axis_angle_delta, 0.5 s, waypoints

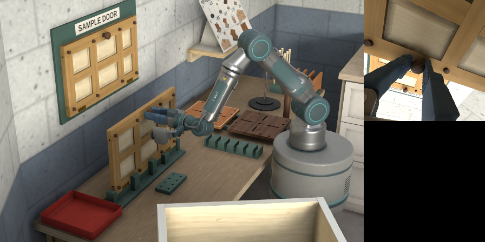R 614 349 311, 100 -2 0, 2 100 -9, 28. Base. Camera -473 2214 1310, 40 -81 -43, -90 -45 0

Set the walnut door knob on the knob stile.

position: -0.1 0.0 0.4; rotation: 1.00 -0.07 0.00 16.7; gripper: 2.2
base: 0.0 0.0 0.0
